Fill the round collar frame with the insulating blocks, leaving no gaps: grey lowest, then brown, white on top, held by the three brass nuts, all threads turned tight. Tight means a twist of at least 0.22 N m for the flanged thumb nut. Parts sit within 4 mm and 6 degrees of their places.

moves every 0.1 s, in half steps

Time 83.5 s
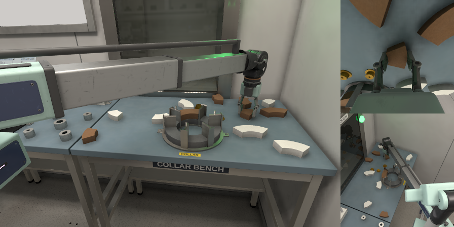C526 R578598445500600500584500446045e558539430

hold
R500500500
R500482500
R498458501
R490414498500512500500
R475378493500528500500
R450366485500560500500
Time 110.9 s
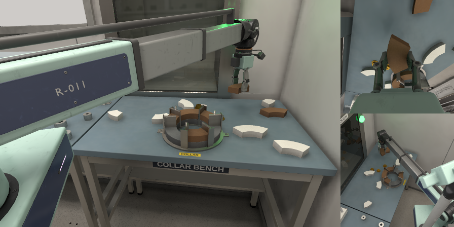C526 R568571452501600500530500405045e551515434

R427500399500640500500
R427500399500640500500
R427500399500640500500
R427500399500640500500
R427500399500640500500
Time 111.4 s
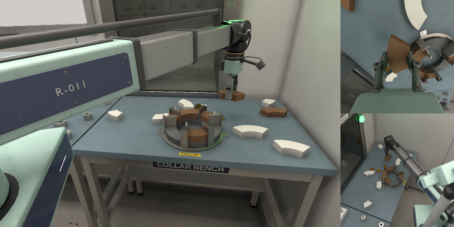C526 R554571432500600500440500420045e536515414

R426500397500640500500
R427500399500640500500
R428500401500640500500
R433500407500636500500
R440500419500626500500
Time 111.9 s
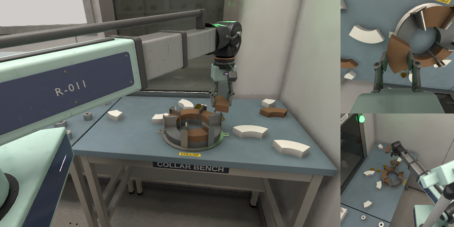C526 R539571412500600500400500503045e521515395

R455504439500598500500
R471510460500568500500
R487512480500538500500
R494514492
hold
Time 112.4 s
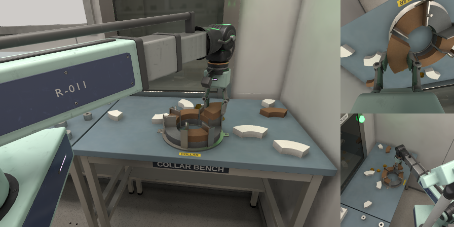C526 R533572404500600500413500548045e515517386

hold
hold
hold
R500512500
R500524500500502500500
R500536500
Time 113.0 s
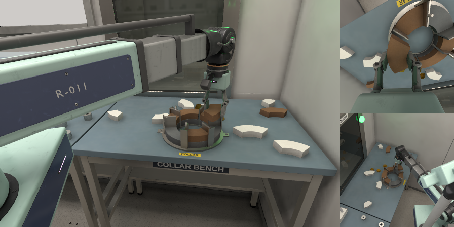C526 R533574404500600500413500549045e515519386

R500546500
R500560500
R500572500
R503566501
R500552500
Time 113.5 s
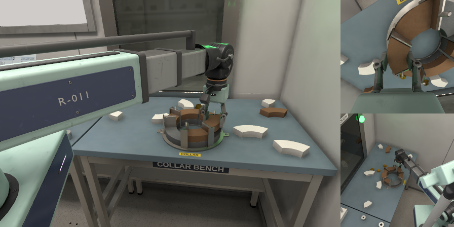C526 R533586404500600500413500550045e515528386

R500532500
R500518500500500500520
hold
hold
hold
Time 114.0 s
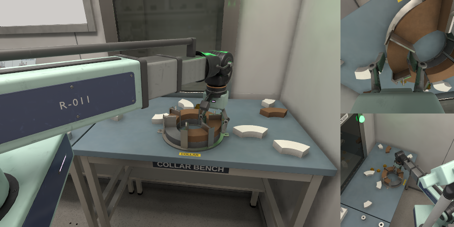C526 R533590404500600500413500550065e515532386

hold
hold
R500482500
R500458500
R500422500
R503396503500496500500
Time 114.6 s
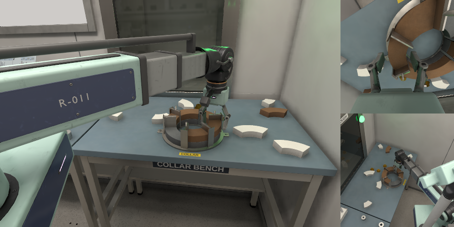C526 R533585404500600500413500550066e515528386

R521402513500486500500
R547424527500470500500
R582458547500444500500
R614480565498420501500
R632494577498402501500
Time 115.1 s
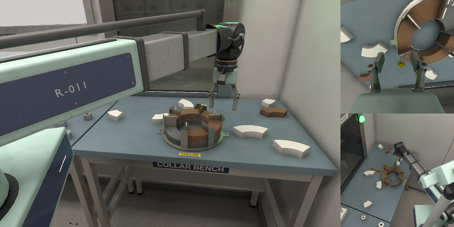C526 R543571409500600500404500527066e525516393

R643498581498392501500
R646500582500388500500
R646500582500386500500
R646500584502384499500
R645502585500384500500
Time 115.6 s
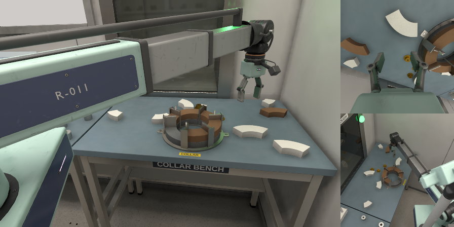C526 R572571426500600499411500454065e553515410

R646508582500384500500
R643522581500386500500
R637548577500394500500
R623574570502406499500
R597584556502428499500
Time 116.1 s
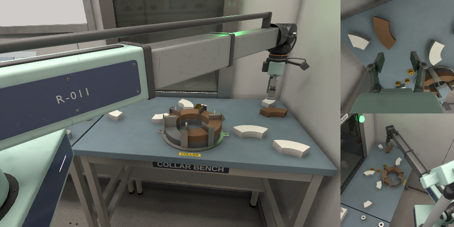C526 R600577441500600499467499406066e580520426

R568576540502450499500
R538554522500472500500
R517534510
R506518504
R502508499
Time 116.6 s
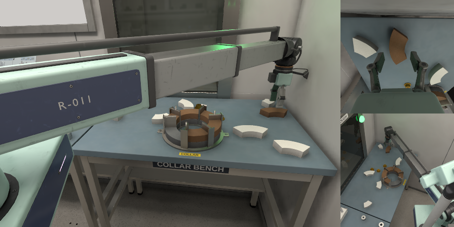C526 R609588447500600500489499401066e589530431

hold
hold
hold
R500516500
R502530499
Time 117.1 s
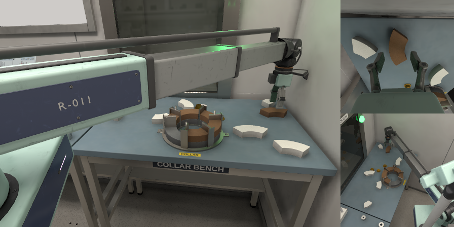C526 R609589446500600500489500401066e589531431

R502546499
R502550499
R500542500
R500530500500502500467
R500518500
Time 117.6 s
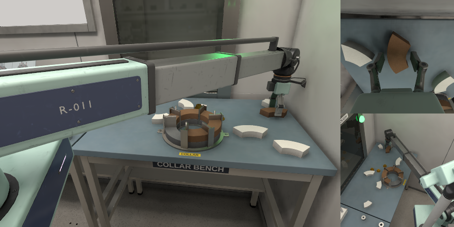C526 R609597446500600500488500401065e590538431

hold
hold
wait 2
R500498500
R500480500
R497454499499498498500
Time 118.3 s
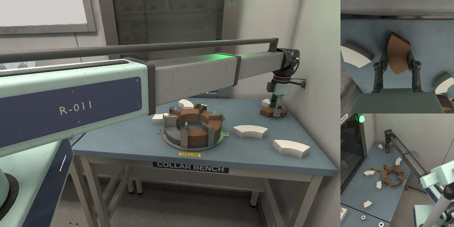C526 R609597446500600500488500401045e590539431

R482410493499492498500
R460378485500482500500
R423368470500464500500
R388382455500448500500
R359418444500428500500
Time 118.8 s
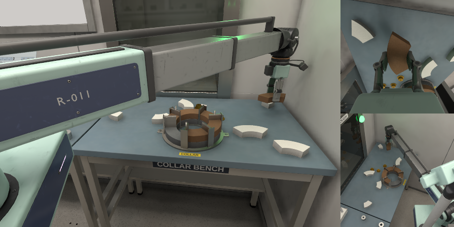C526 R600577443500600500503500400045e580520427

R344452438500414500500
R337480434498404501500
R336494435499400503500
R335498433499398503500
R335500433499396503500
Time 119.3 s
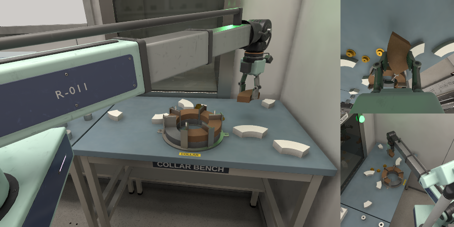C526 R568571430501600500562499421045e549515414

R335500433500396500500
R333500434500396500500
R333500434500394500500
R335500433498394501500
R335502433498392501500
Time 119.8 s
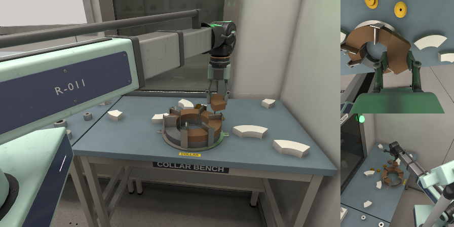C526 R535571417501600500598499481045e517515399

R336502435498394501500
R338500436499398503500
R348500438499408503500
R378504451499430503500
R415510466500452500500
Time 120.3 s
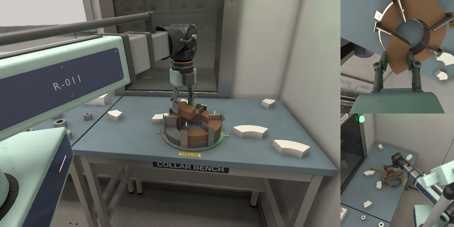C526 R504571405501600500589500546045e489516385

R453512482
R479512492500488500500
R494508496
hold
R500502500
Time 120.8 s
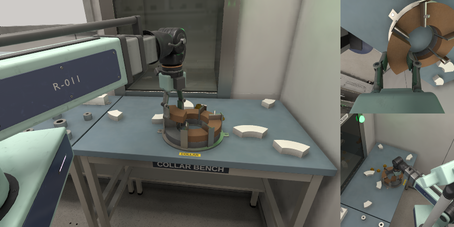C526 R498573403501600500583500556045e483518382

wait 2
R500500500
hold
R500502500500502500500
R500506500500504500500
R500514500
R500522500
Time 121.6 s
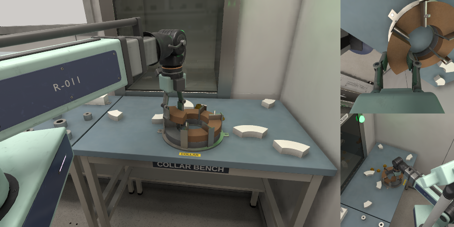C526 R498574403501600500584500554045e483518383

R502532499
R502542499
R502560499
R499572498
R500566500
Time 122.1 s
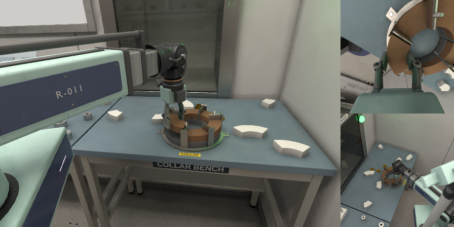C526 R498585402501600499584500554045e483526382

R500552500
R500532500
R500516500500500500520
hold
R500504500
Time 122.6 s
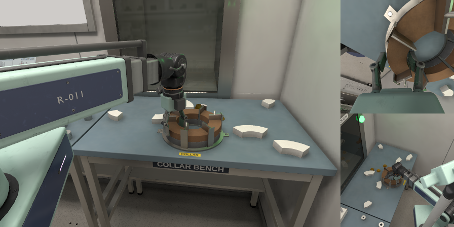C526 R498590402501600500584500554064e483532382

hold
hold
hold
R500478500
R500452500
R498414501
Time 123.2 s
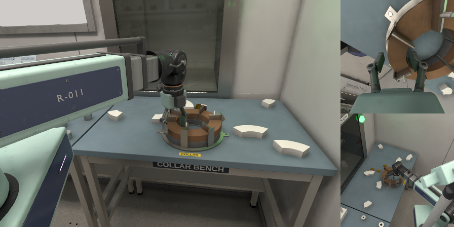C526 R498586403501600500584500554066e483530383

R492392506
R467402524500494500500
R439432545500488500500
R403466572500482500500
R378486591501480502500
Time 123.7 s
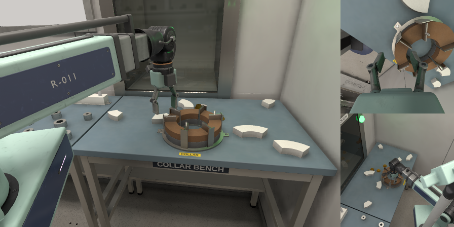C526 R488572410501600500580499559065e477517387

R362496603501482502500
R355498608501484502500
R353500609501488502500
R352502609500490500500
R353506609501490502500
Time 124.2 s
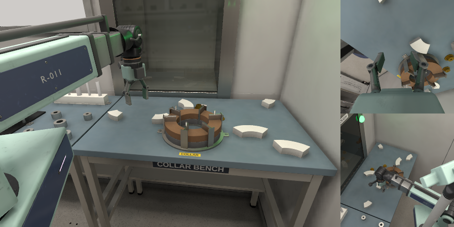C526 R460571431501600499574500567065e455516405

R353516609501488502500
R362544603501488502500
R372574596501486502500
R398586576
R428582554501492502500
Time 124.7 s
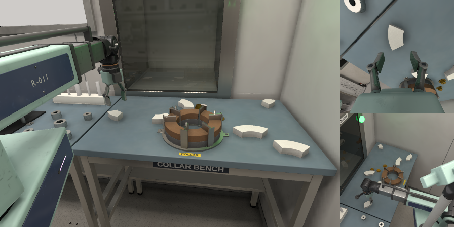C526 R435582450501600499569500573065e433523424

R460560529
R482540513
hold
R498510501
hold
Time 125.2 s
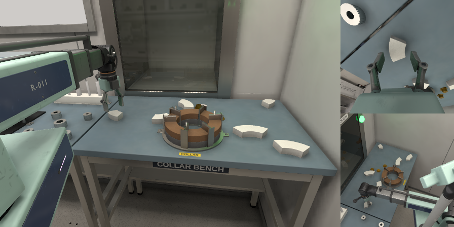C526 R431589452500600500568500574066e429530428

hold
hold
R500514500
R500530500
R500544500
R500550500
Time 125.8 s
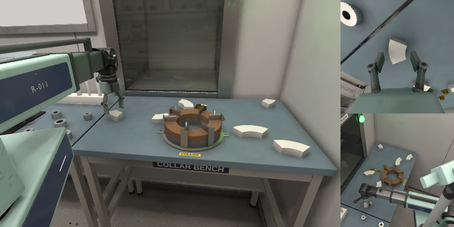C526 R431592452500600500568500574065e430533428

R502542499
R500530500500500500467
R500518500
hold
hold
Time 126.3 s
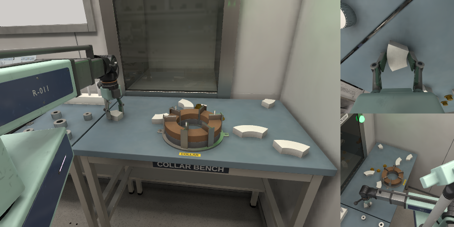C526 R431598452500600500568500574046e430539428

hold
hold
R500496500
R500480500
R503454497
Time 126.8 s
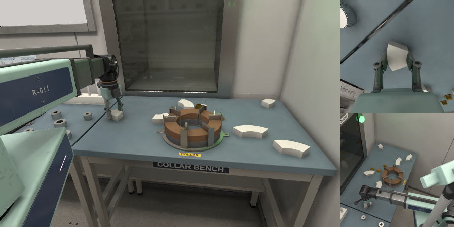C526 R431597452500600500568500574045e430538428

R515412489500498500500
R533380476500496500500
R566370456500490500500
R595382434500484500500
R620418416500472500500
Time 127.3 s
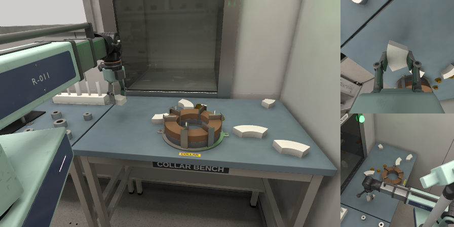C526 R442575445500600500563500577045e436521422

R636452407500462500500
R643478402499454498500
R646492400499450498500
R647498398499448498500
R647500398499448498500
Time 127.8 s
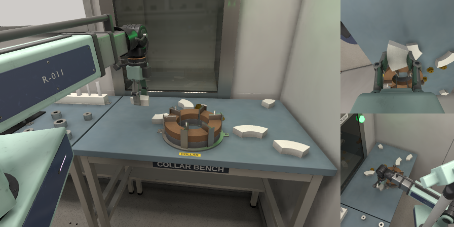C526 R470571426500600500536500593045e459516404

R647500398499450498500
R646500400499450498500
R646500400499452498500
R646500400499454498500
R644500401499462498500
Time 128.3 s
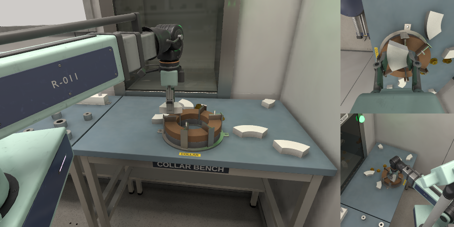C526 R498571406500600500504500600045e482516387

R636500407499472498500
R609504425499482498500
R579510447
R544512472
R522512486
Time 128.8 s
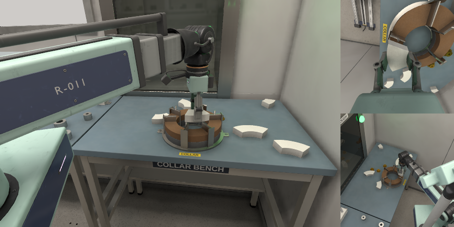C526 R516572394500600500493500600045e498517376

R507510495
R502506499
hold
hold
hold
R500512500
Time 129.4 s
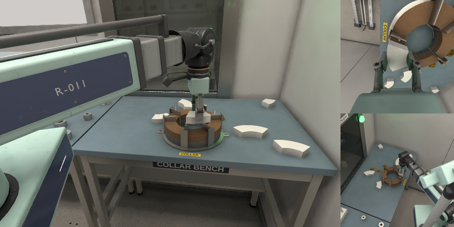C526 R517573393500600500493500600045e499518376

R500524500
R500536500
R500542500
R500546500
R499546498
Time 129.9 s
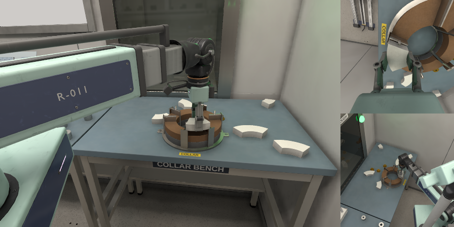C526 R517580393500600500494500600045e499523376

R500534500
R500522500500500500520
hold
hold
hold
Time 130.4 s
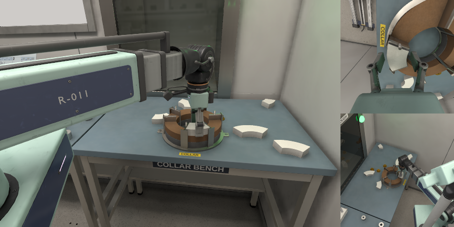C526 R517584393500600500494500600065e499527376

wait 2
R500480500
R500460500
R508434503500502500500
R523424507500504500500
R559436520500508500500
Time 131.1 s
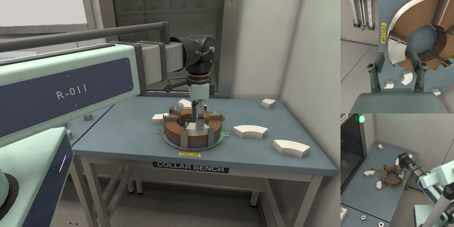C526 R518576394501600500494500600066e500520376

R596460530500512500500
R630482541500516500500
R650496547500518500500
R658506550500520500500
R660520550500520500500
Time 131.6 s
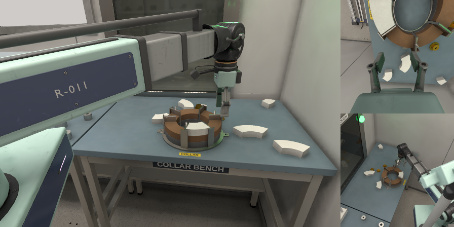C526 R541571401500600500504500600065e522516385

R652550547500518500500
R639576541500514500500
R606584532500510500500
R573576522
R541554513499504498500
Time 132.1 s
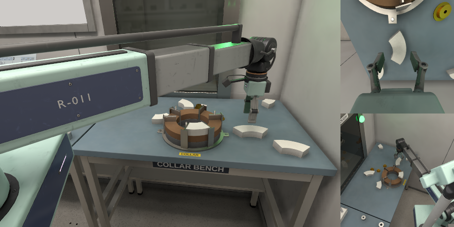C526 R567584409499600500514500599065e547526394

R518534505
R505518502
hold
hold
hold
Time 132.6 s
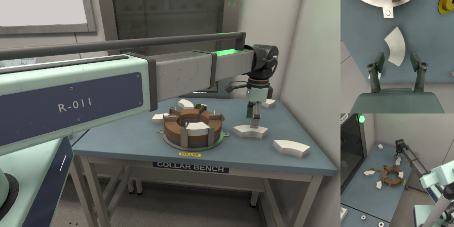C526 R569588410500600499515501599066e549530395

R500500500
hold
R500508500
R500522500
R500538500
R501548502
R501548502
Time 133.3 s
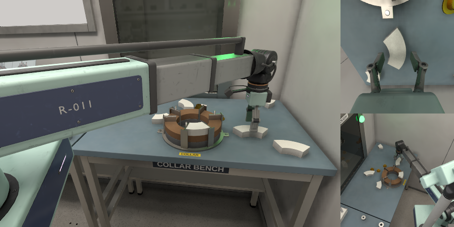C526 R569593410500600499515501599065e549534395

R500538500
R500524500500500500467
R500512500
hold
R500502500
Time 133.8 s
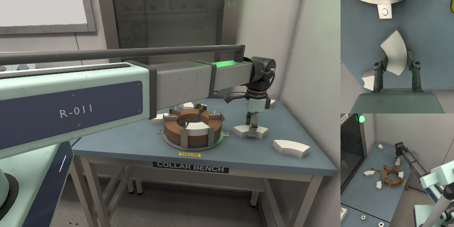C526 R569598410500600499515501599045e549539395

hold
hold
R500490500
R500468500
R496428502
R491382504500498500500
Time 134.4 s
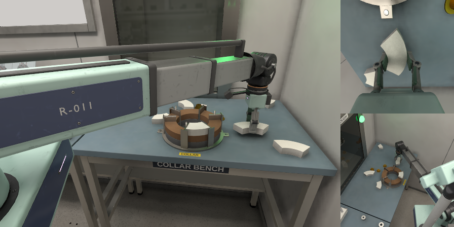C526 R569592410500600499515501599045e549535395

R465358515500494500500
R429358532500490500500
R388390548500486500500
R357432561500482500500
R340468569501480502500
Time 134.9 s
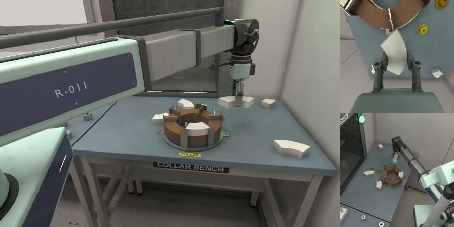C526 R551569418501600499507500600045e536514400

R333490572501478502500
R333498572501476502500
R335502571500476500500
R353510563500478500500
R386522548501482502500
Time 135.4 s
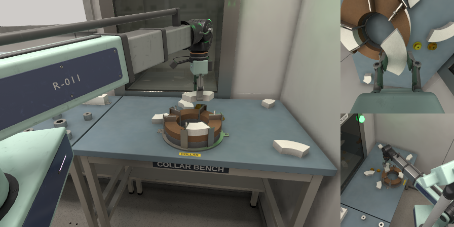C526 R520569431501600499491501600045e507514411

R426528531501488502500
R463526516
hold
R496508502
hold
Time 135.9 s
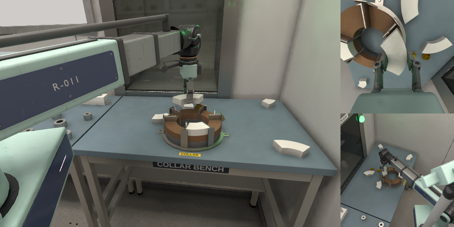C526 R513573434500600500487500599045e499517414

hold
R500500500
hold
R500502500
R500510500
R500522500
R500536500
R499544498
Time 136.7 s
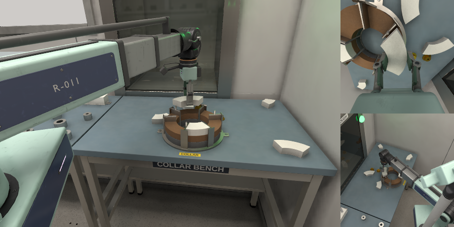C526 R513576434500600500487500599045e499520414

R499548498
R499544498
R500534500
R500522500500500500521
hold
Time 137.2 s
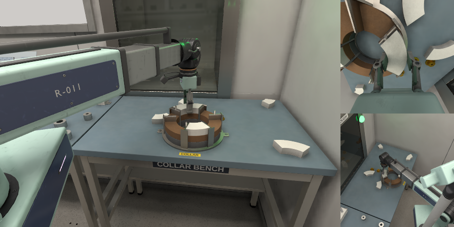C526 R513584434500600500487500599046e499526413

hold
hold
hold
hold
R500476500
R499452503500502500500
